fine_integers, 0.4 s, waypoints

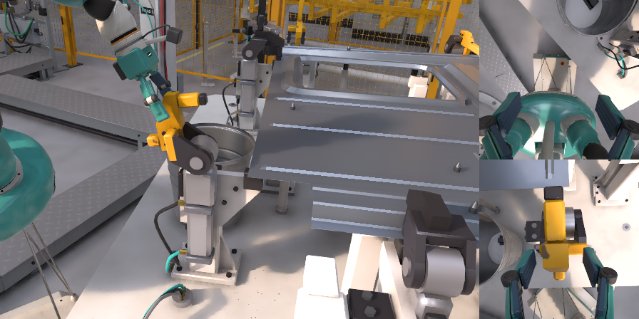R 389 -383 483, 35 -35 -87, -71 -71 0, 65. L 437 -34 590, 0 0 -100, 0 -100 0, 96. Camera 0 -1111 799, 55 69 -46, 79 -61 4
38947,-38291,48320,26444,-10926,7066,6471,43737,-3438,59014,31410,0,-13,9600

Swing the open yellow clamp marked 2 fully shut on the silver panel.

38920,-38353,48244,26433,-10933,7084,403,43724,-3439,59018,31409,0,-6,9600
